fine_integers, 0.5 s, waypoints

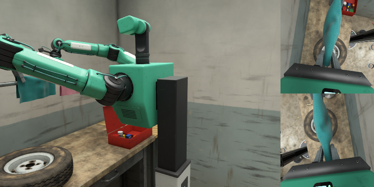R 619 151 529, 0 34 -94, 100 0 0, 24. L 618 331 533, 0 -35 -94, -100 0 0, 24. Base. Camera -548 971 656, 53 -83 -17, -84 -54 -2
61940,15077,52929,-20311,-20331,-3504,2416,61849,33108,53260,20321,-20223,3602,2396,0,0,0

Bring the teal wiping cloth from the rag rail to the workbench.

61956,15082,53388,-20318,-20319,-3512,2178,61963,33115,53785,20350,-20246,3701,2188,0,4,4
